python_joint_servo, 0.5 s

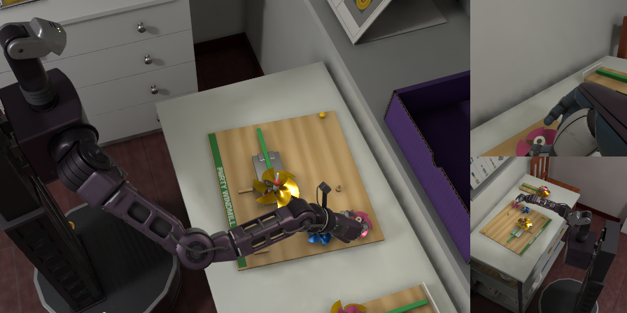R joints 39 51 -26 65 30 -42 91, 641 -482 68, 68 27 -68, 37 -93 0, 16, tips 12 19 104, 12 59 105, 5 36 62, -8 34 55, -18 33 50. Torso joints 568. Base. Camera 75 -879 1358, 25 47 -85, 88 -47 -1
arm.servo_j([0.687, 0.899, -0.458, 1.139, 0.524, -0.725, 1.594])
arm.gripper.move(0.016)
arm.move_thumb(0.012, 0.019, 0.104)
arm.move_index(0.012, 0.059, 0.105)
arm.move_middle(0.005, 0.036, 0.062)
arm.move_ring(-0.008, 0.034, 0.055)
arm.move_little(-0.018, 0.033, 0.050)
torso.move(0.568)
base.move(0.000, 0.000, 0.000)

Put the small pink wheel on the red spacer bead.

arm.servo_j([0.702, 0.866, -0.498, 1.070, 0.503, -0.667, 1.609])
arm.gripper.move(0.014)
arm.move_thumb(0.013, 0.020, 0.104)
arm.move_index(0.013, 0.058, 0.105)
arm.move_middle(0.005, 0.036, 0.063)
arm.move_ring(-0.008, 0.034, 0.056)
